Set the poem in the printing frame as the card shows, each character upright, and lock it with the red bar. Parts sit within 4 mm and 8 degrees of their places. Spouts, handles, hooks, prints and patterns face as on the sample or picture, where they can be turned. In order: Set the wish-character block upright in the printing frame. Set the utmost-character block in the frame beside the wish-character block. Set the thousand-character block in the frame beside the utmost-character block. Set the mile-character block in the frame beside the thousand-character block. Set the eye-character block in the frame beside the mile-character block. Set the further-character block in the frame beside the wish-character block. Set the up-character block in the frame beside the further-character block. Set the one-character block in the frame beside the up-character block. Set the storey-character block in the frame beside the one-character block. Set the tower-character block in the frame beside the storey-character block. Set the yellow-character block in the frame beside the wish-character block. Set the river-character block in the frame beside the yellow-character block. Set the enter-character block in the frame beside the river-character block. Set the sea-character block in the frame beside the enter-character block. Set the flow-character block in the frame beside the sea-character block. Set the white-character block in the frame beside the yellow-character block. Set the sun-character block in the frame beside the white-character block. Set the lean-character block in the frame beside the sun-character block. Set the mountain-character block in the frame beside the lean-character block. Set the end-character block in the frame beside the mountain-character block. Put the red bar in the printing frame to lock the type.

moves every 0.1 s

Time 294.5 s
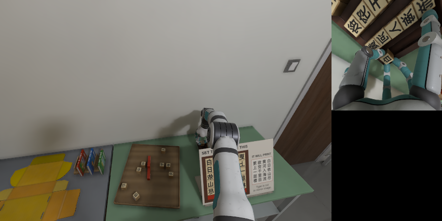C536 R564712444500600500400500494028t500479647i602467638m513518646r487519646l399467638e552606352

hold
Rt500502499m499499499r500498499
R500498499t500501500m500499500r500499500
Rt500499500m501500500r500501500
Rm501501500
Rt500499500r499501500
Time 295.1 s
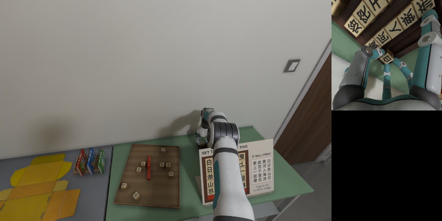C536 R564712444500600500400500494030t500478647i602467638m514518646r487520646l399467638e552606352

R500497499t500499500m501501500r499501500
R500492499m501501500r499501500
R499487498t500498500i502499498m501501500r499501500l497499498
R495481496t500495500i506498495m502503500r497503500l493498495
R488478493i508497493l492498494
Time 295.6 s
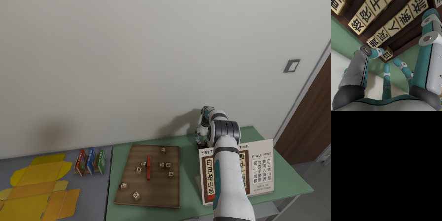C536 R563707443500600500400500494034t500475647i604467636m515520646r485521646l396466636e551602351

R477477488500501500500i508497494r499501500l493498494
R467480482500502500500l495498496
R455484477500502500500i503499497l496499497
R446490473499502500500m500501500
R441494470499503500500
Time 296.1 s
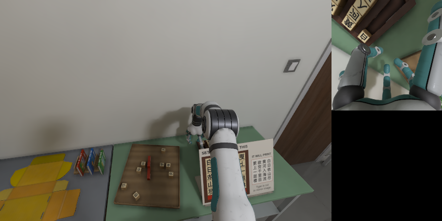C536 R544699434500600500400500497039t500472647i612464630m516522646r484522646l387463629e542585345

R439498469500503500500
R439499469500503500500
R439499469
R440499469499502501500
R440499469500503501500
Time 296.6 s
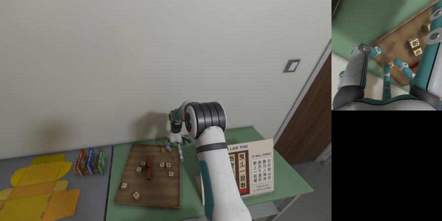C536 R511698418501600500400501502039t500472647i612464629m516523646r484522646l387464629e527575337

R440499469500503501500
R439499468500502500500
R440500469499502500500
R441502470499503501500
R446506472
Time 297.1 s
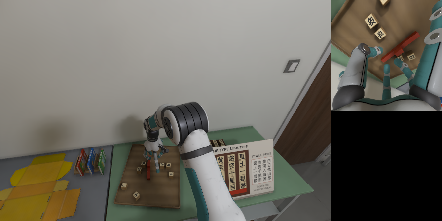C536 R479699401501600500400501508039t500472647i612464629m516523646r484522646l387464629e512571329

R452510475500502501500
R463514480
R473516486500501501500
R485515492500501501500
R494512495
